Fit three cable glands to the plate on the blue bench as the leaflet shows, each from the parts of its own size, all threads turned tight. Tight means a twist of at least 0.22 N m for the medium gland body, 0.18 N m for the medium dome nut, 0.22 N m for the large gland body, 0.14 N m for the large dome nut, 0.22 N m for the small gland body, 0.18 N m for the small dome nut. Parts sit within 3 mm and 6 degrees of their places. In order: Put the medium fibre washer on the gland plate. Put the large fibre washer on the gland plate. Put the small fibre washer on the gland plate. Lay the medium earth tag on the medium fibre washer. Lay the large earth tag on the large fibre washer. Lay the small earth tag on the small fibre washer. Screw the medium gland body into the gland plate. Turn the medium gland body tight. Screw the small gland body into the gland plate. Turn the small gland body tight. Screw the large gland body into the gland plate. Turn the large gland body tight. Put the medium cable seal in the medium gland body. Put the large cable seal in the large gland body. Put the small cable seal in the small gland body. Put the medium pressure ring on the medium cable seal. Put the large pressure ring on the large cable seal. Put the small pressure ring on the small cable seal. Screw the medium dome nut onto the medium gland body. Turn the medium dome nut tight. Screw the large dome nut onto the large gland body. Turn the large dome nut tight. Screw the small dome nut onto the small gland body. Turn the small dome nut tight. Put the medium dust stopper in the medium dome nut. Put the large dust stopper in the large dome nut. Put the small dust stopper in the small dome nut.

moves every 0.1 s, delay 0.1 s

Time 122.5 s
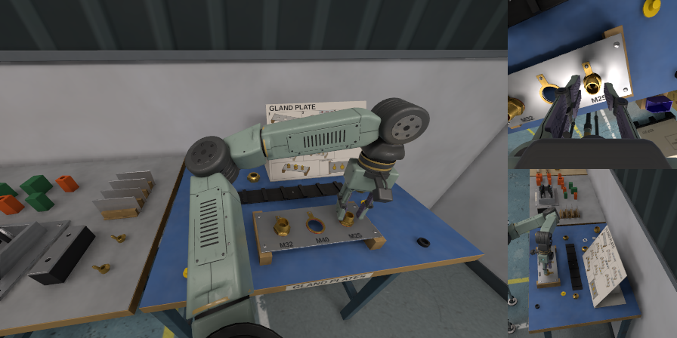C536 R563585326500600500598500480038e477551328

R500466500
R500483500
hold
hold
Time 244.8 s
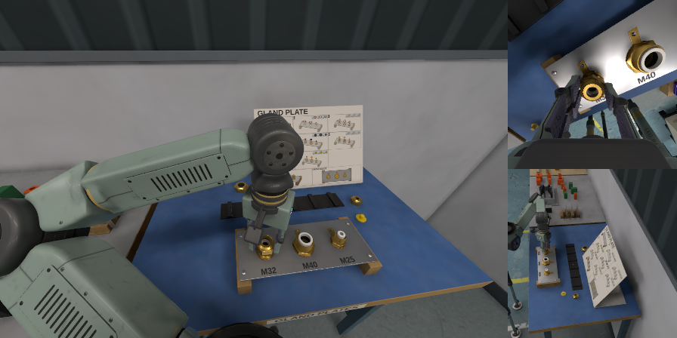C536 R505590304500600500579500438038e421553285

R500500501500532500500
R500500501500513500500
hold
hold
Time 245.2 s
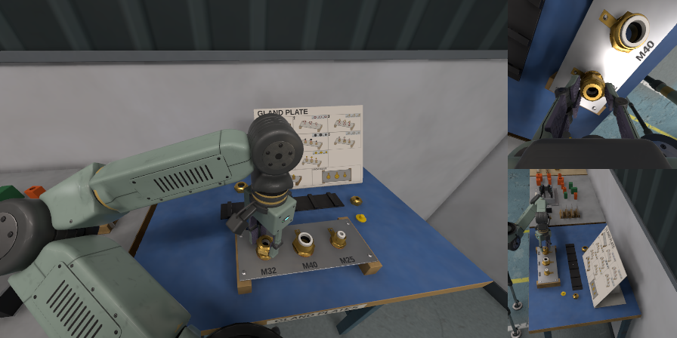C536 R505590304500600500564500424038e421556288

R500500500500494500511
R500500500500487500500
R500500500500478500500e498483484
R500500500500469499500
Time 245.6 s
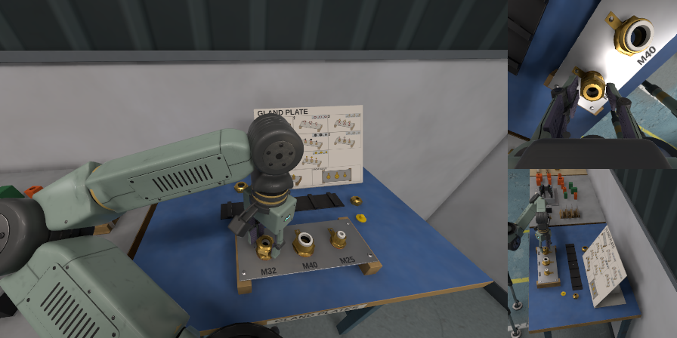C536 R505590304500600500577500436049e421553284

R500500500501459500500
R500500500500451500500e501475476
R500500500500448500500e502481482
R500500500500447500500e500494493
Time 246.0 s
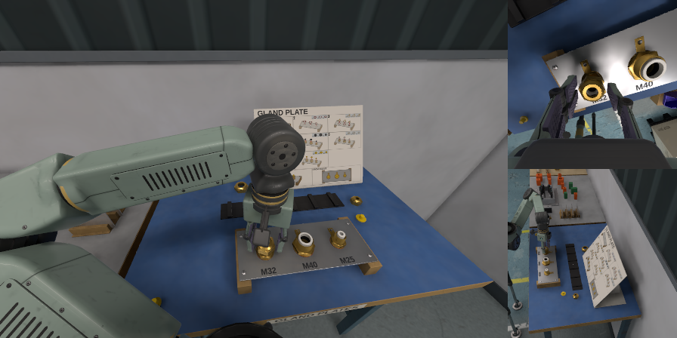C536 R505590304500600500600500506049e421543275

R500500500500447500500e500501501
R500500500500448499500e499502500
R500500500500446500500e499499499
R500500500500447500500e500501501
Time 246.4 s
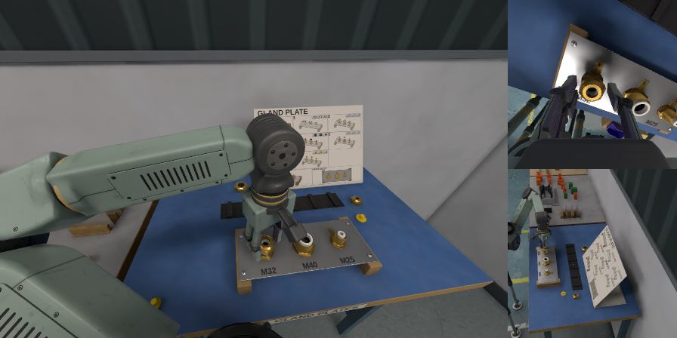C536 R505590304500600500574500567049e421543275

R500500500500447500500e500503503
R500500500500446500500e500500500
R500500500500447500500e500500500
R500500500500446500500e500497497
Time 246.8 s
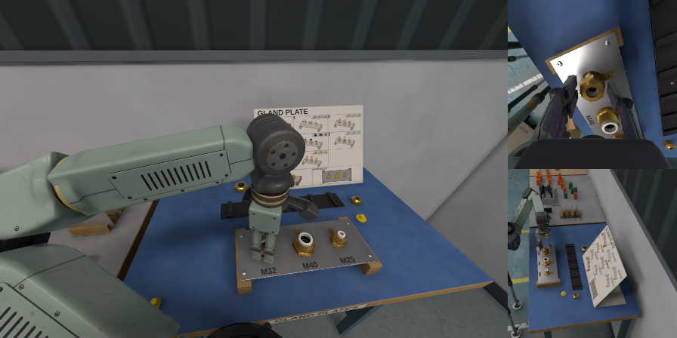C536 R505590304500600500507500600049e421543275

R500500500500447500500e500498498
R500500500500447500500e500500501
R500500500500447500500e500500500
R500500500500447500500e500499499
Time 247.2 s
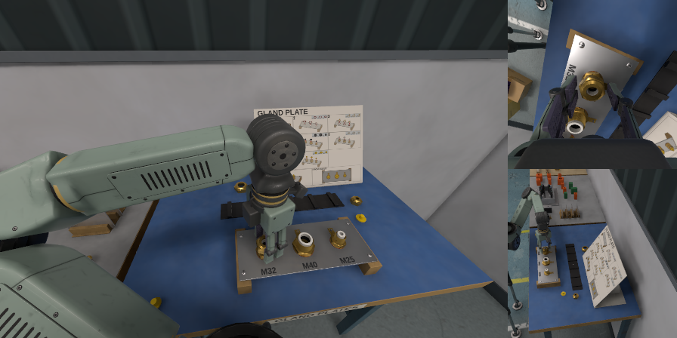C536 R505590304500600500436500577049e421542275

R500500500500447500500e500501500
R500500500500446500500e499503502
R500500500500446500500e499501500
R500500500500450500500e500499499
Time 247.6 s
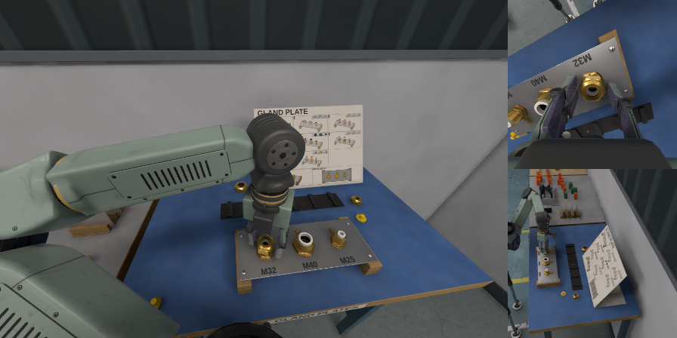C536 R505590304500600500401500510049e421542275

R500500500500468500500e500500500
hold
hold
hold
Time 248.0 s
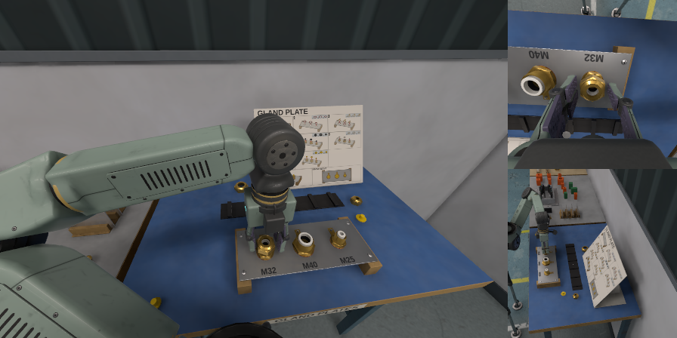C536 R505590304500600500402500482049e421542275

R500500500500506500481
R500500500500512500500
R500500500500522500500
R500500500500532500500
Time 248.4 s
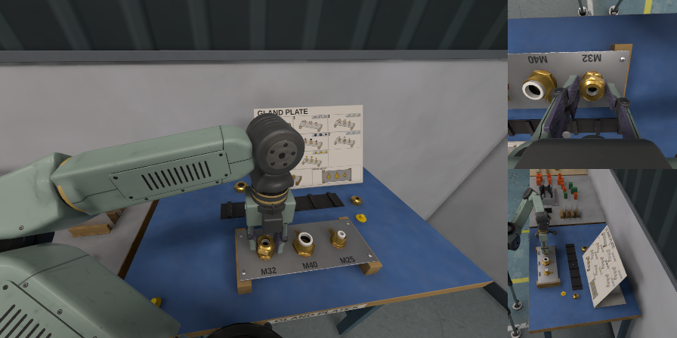C536 R505590304500600500400500500040e421546278

R500500500500542500500
R500500500500551500500e500518517
R500500500500555500500e500507507
R500500500500556500500e500502502
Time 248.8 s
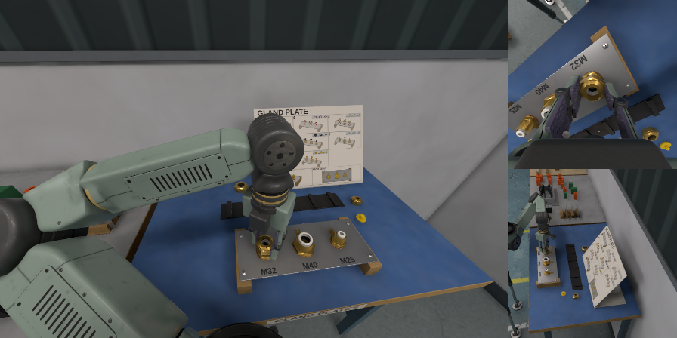C536 R505590304500600500429500570038e421553285

R500500500500556500490e499501500
R500500500500556500500e500499499
R500500500500557500500e499497497
R500500500500556500500e499498497
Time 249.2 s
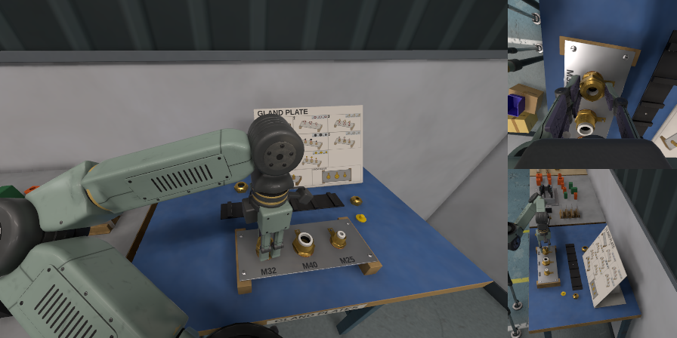C536 R505590304500600500491500600038e421553285

R500500500500557500500e499501500
R500500501500557500500e499502501
R500500501500557500500e498500499
R500500501500557500500e499498497
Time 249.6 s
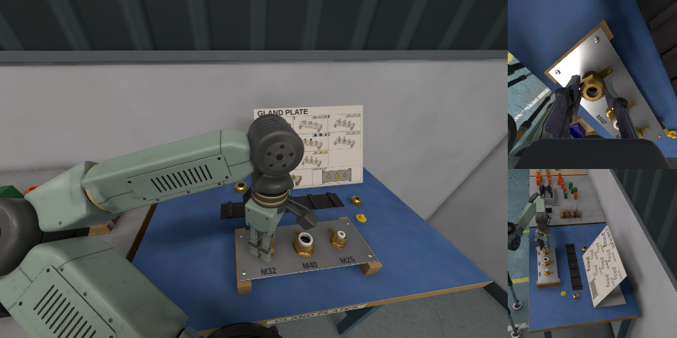C536 R505590304500600500567500574038e421553285

R500500501500556500500e500503502
R500500501500556500500e499504503
R500500501500556500500e500501501
R500500501500556500500e499498498
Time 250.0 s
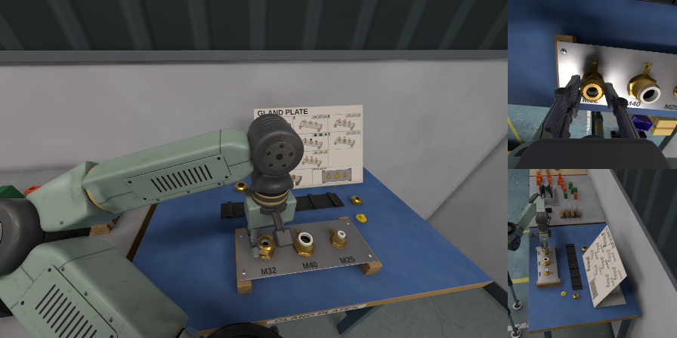C536 R505590304500600500600500503038e421554285

R500500501500556500500e499497497
R500500501500555500500e500500500
R500500500500548500500e501510509
R500500500500539500500
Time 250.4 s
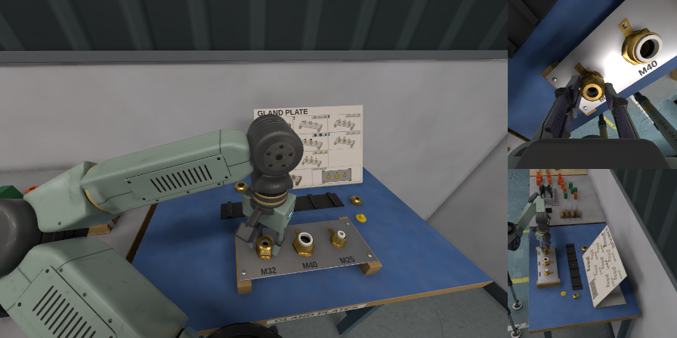C536 R505590304500600500570500428038e421555286

R500500500500527500500
R500500500500519500500
R500500500500511500500
hold
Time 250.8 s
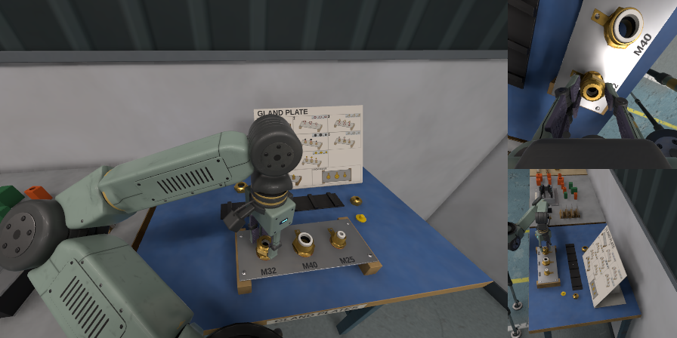C536 R505590304500600500553500415038e422560291

hold
R500500500500502500522
hold
hold
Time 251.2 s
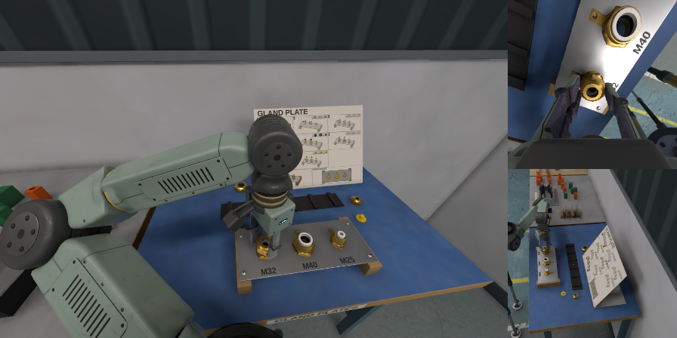C536 R505590304500600500552500415044e422561291

hold
hold
hold
R500498500
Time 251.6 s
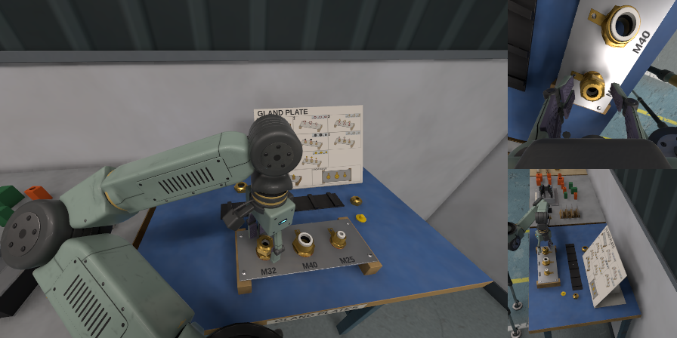C536 R505590304500600500551500414060e422561292

R500487500e501491498
R499477503500498500500e503484496
R496475516500488500500e501482493
R492481531500476500500e501482491
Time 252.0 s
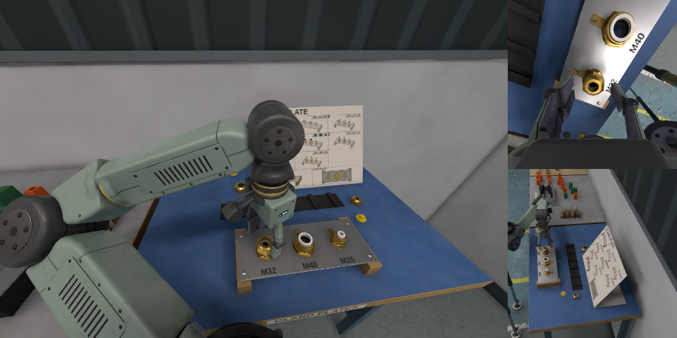C536 R505583306500600500557500418060e423556290

R488494543500468500500e500486490
R486506550500464500500e500489492
R485512552500463500500e501491495
R485514554501462500500e503491499
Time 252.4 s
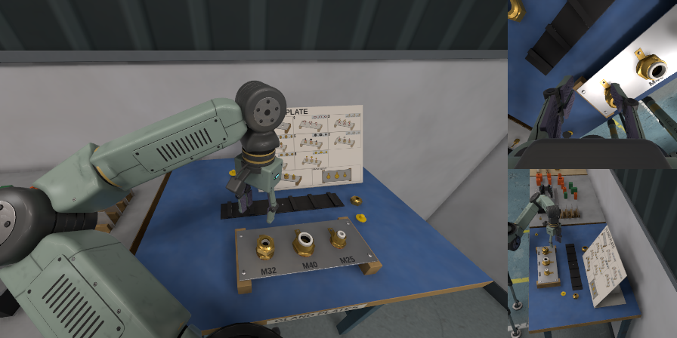C536 R499583326500600499589499454060e423550287

R486515552501463500500e506491503
R486515553501462500500
R486515553501462500500
R486515552501462501500
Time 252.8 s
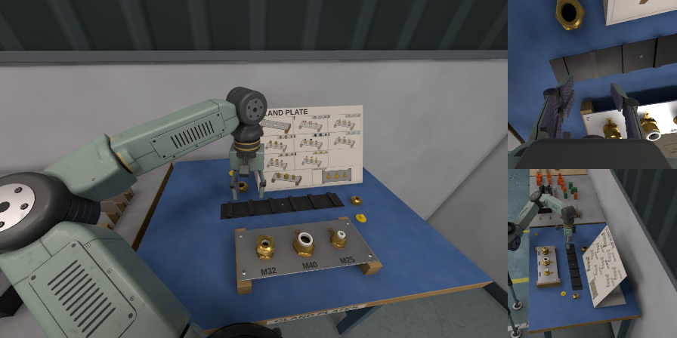C536 R493589348501600499600499507060e426547290

R486516552501463501500
R487518550502464500500
R489520541502472500500
R492520531501481501500
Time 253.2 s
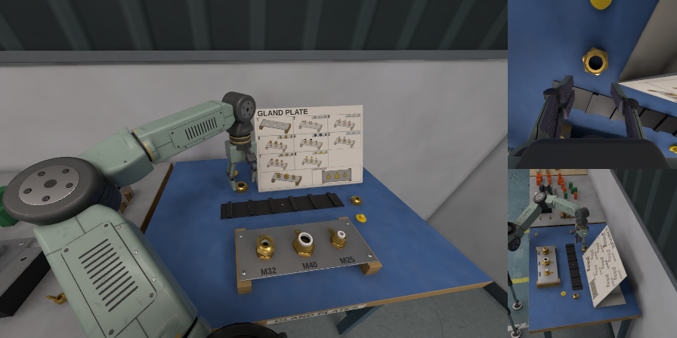C536 R488596367500600499585500553060e432547298

R496513517501490500500
hold
R500500500501500500500
hold
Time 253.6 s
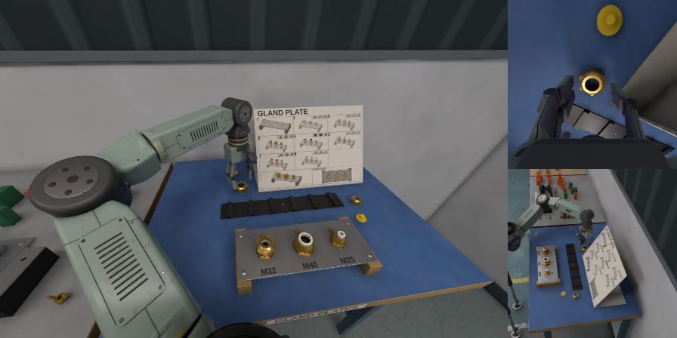C536 R487599372500600500580500560060e433549300

R501502500
R501509500
R500516499
R500518499
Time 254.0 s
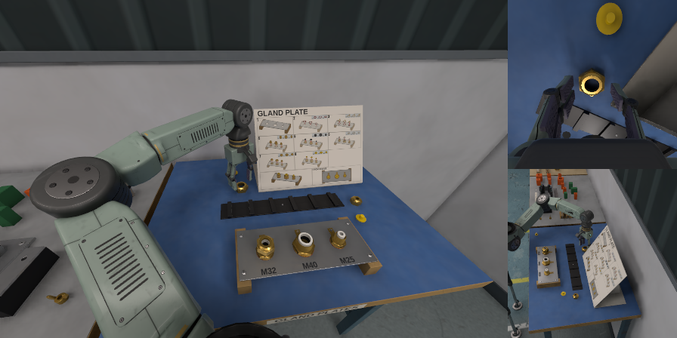C536 R487602371500600500580500560060e432550300

R500515500
R500508500
hold
R500500500
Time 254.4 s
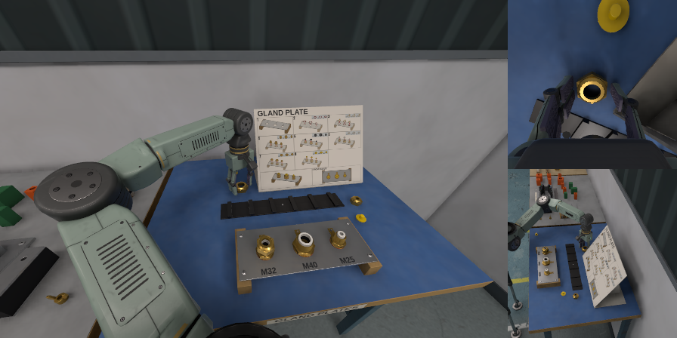C536 R487606371500600500580500560060e431552300

hold
R500500500500500500482
hold
hold
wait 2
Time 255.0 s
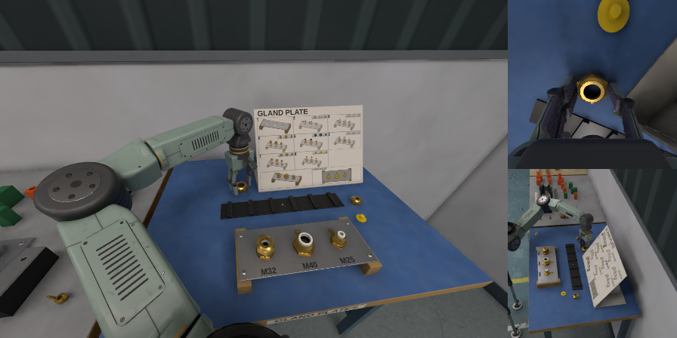C536 R487606371500600500580500560046e431552300

hold
R500499500
R500491500500500500494
R500482499500497500500
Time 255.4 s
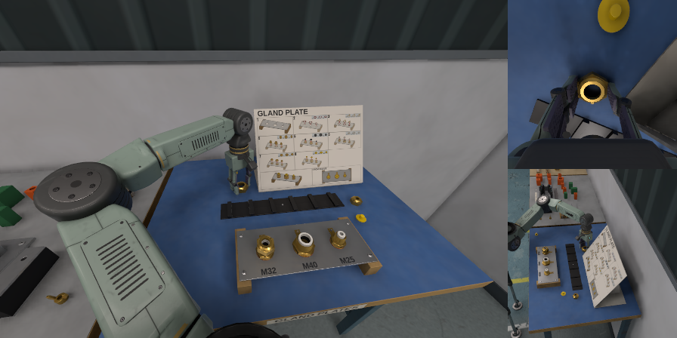C536 R487605371500600500580500560046e432551300

R499474492500482500500e500491494
R497471483500465501500e496488487
R497476472500453500500e490491481
R499484464500449500500e487491476
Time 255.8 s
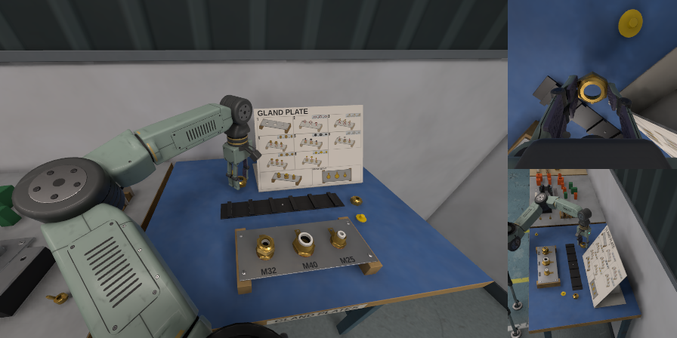C536 R486595365500600501548500588046e430547295

R507490461500446500500e490488476
R515491462499444500500e494489482
R521492464499446499500e498493490
R523493467499447499500e500492492
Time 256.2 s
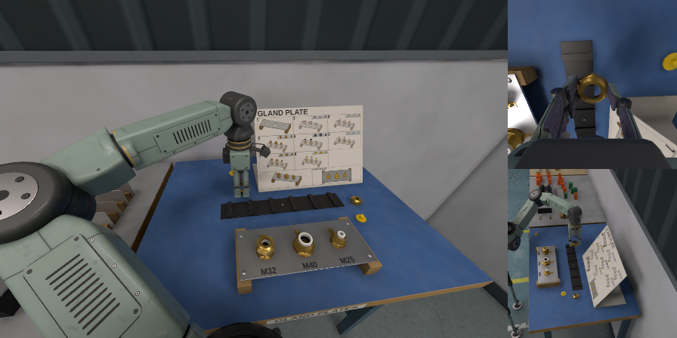C536 R491591349499600501474499596046e427543287

R526493467499447499500e502491495
R527492469499447499500e503496501
R526492470499448500500e504496502
R527493470499448500500e505496504
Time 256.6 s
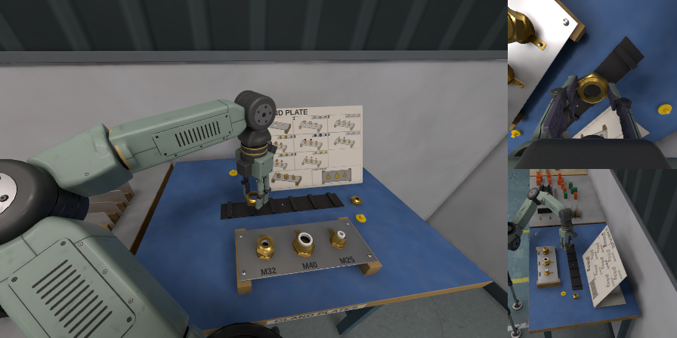C536 R502588336500600500414500551046e428540286

R528493471500448500500e506496506
R527493471500448499500e507497508
R528493471500447499500e509496509
R528493470499447499500e511494510
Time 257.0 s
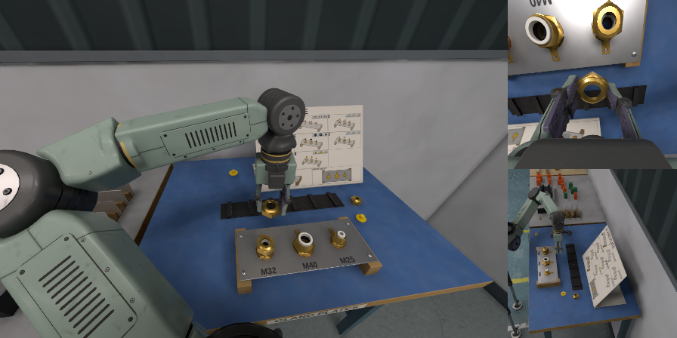C536 R513585324500600501402500479046e431538289

R528493471499448500500e512497515
R527494471499448500500e514496516
R526498472499452499500e515498517
R524503475500463499500e514501518
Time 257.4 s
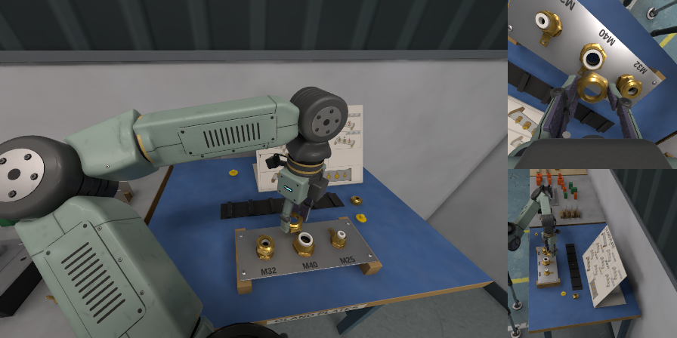C536 R526583310500600500447500415046e437536295

R518505481500476500500e512503517
R509503491499488500500e506503509
hold
hold
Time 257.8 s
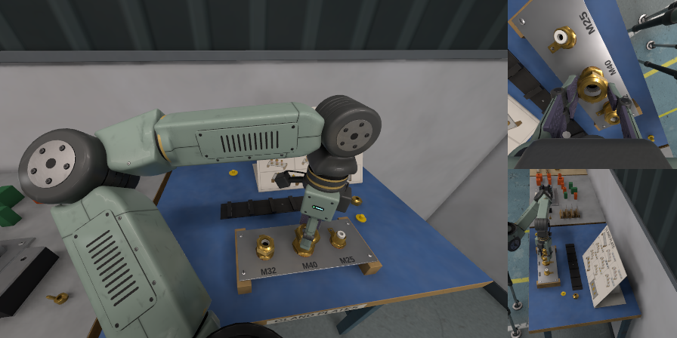C536 R529584307500600500461500408046e440537299

hold
R499502501
R499505501501500500500
R499508501
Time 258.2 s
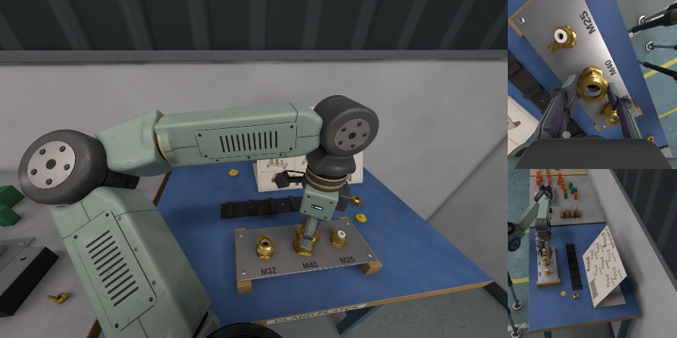C536 R529585307500600500460500408046e440537299

R500508500
R500508500
R500506500
R500503500
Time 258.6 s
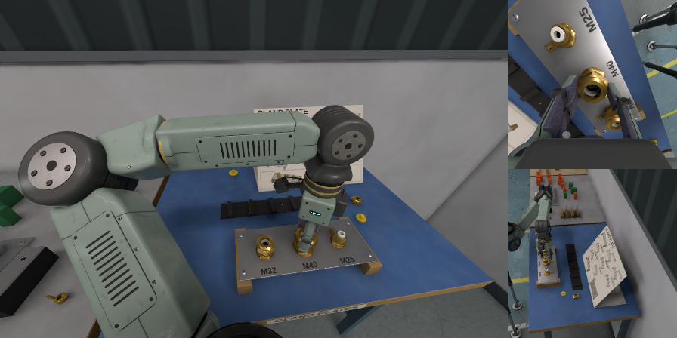C536 R529588307500600500460500408046e439538299

R500501501
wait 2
R500501501500514500500
R500501501500529500500
R500501501500543500500e504530525
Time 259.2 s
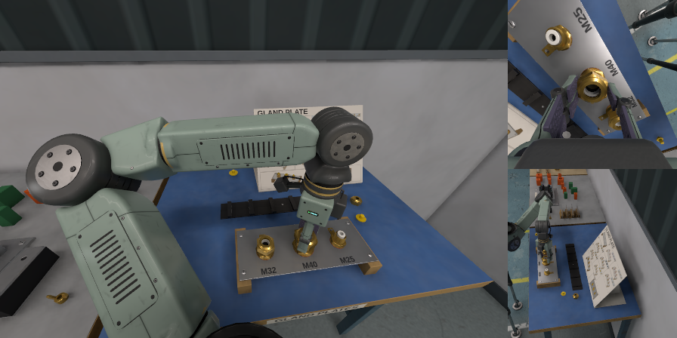C536 R529588307500600500444500417046e439541302

R500501500500551500500
R500501500500554500500e506528522
R500501500500556500500e504516512
R500501500500556500500e502508506
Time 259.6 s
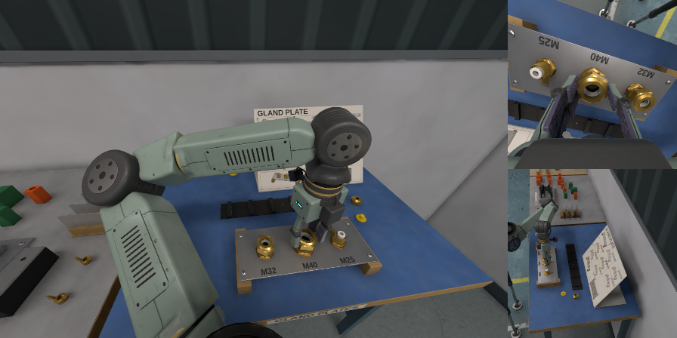C536 R529589307500600500402500478046e442552311

R499501500500556500500e500504502
R499501500500555500500e498499498
R499501500500556500500e499498498
R499501500500556500500e500502501
